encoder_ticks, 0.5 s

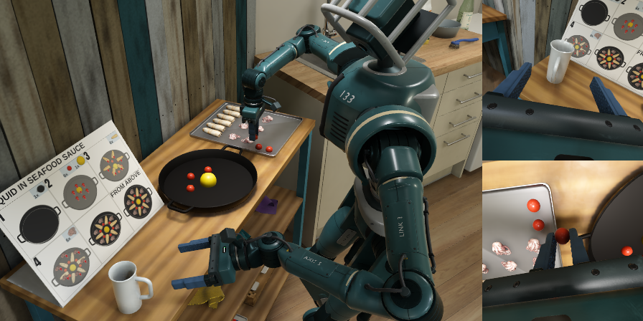R joints 85 75 -99 126 81 -80 70, 343 -301 90, -1 0 -100, 30 95 -1, 22. L joints 0 71 -30 124 -24 -42 -88, 496 339 135, 97 2 -25, 2 -100 1, 94. Torso joints 442. Base. Camera 334 1002 871, 3 -83 -56, -100 -4 -1
3012,2897,925,3487,2968,1134,2848,22,2053,2861,1711,3459,1779,1568,1052,94,442,0,0,2048

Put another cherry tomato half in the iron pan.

3006,2601,929,3298,2984,1145,2855,15,2054,2865,1712,3462,1783,1567,1051,94,440,0,0,2048
